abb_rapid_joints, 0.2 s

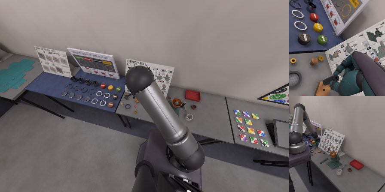R joints -58 55 -17 101 -29 -17 40, 444 398 948, 3 2 -100, 72 70 4, 5, tips 15 32 125, 15 60 126, 7 43 67, -10 41 60, -21 40 54. Torso joints 846. Base. Camera 8 174 1716, 50 13 -85, 26 -97 0
MoveAbsJ [-57.9,55.2,-17.0,101.5,-29.3,-17.1,40.0], vmax, fine, tool0;
g_MoveTo 4.6;
Set_thumb [15.2,32.0,124.7];
Set_index [15.5,59.9,125.9];
Set_middle [6.8,43.4,67.5];
Set_ring [-9.8,40.7,60.3];
Set_little [-21.4,40.4,54.5];
Set_torso [845.9];
Set_base [0.0,0.0,0.0];

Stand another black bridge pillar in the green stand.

MoveAbsJ [-52.1,46.1,-15.9,109.8,-37.4,-17.5,41.6], vmax, fine, tool0;
g_MoveTo 0.0;
Set_thumb [16.0,37.5,123.4];
Set_index [16.6,55.2,124.0];
Set_middle [6.7,43.3,68.0];
Set_ring [-10.0,40.4,60.5];
Set_little [-21.0,40.4,54.3];
